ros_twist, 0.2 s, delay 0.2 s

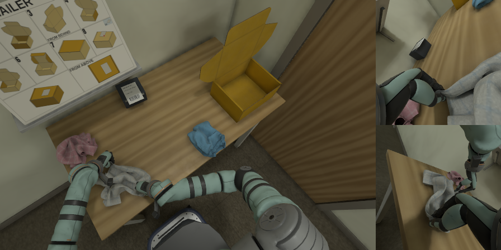R 364 -33 28, 0 1 -100, 87 49 0, 0, tips 13 29 105, 18 41 105, 4 42 106. L 556 24 30, 1 0 -100, -72 70 0, 0, tips 10 -33 104, 18 -40 105, 3 -42 105. Base. Camera 196 -96 897, 32 -28 -91, -60 -80 3

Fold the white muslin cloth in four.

right_twist: {linear: {x: 0.010, y: -0.015, z: 0.108}, angular: {x: 0.00, y: 0.00, z: 0.00}}
right_gripper: {position: 0.000}
right_thumb: {thumb_x: 0.000, thumb_y: 0.000, thumb_z: 0.000}
right_index: {index_x: 0.000, index_y: 0.000, index_z: 0.000}
right_middle: {middle_x: 0.000, middle_y: 0.000, middle_z: 0.000}
left_twist: {linear: {x: -0.013, y: 0.013, z: 0.107}, angular: {x: 0.00, y: 0.00, z: 0.16}}
left_gripper: {position: 0.000}
left_thumb: {thumb_x: 0.000, thumb_y: 0.000, thumb_z: 0.000}
left_index: {index_x: 0.000, index_y: 0.000, index_z: 0.000}
left_middle: {middle_x: 0.000, middle_y: 0.000, middle_z: 0.000}
cmd_vel: {linear: {x: 0.000, y: 0.000}, angular: {z: 0.00}}
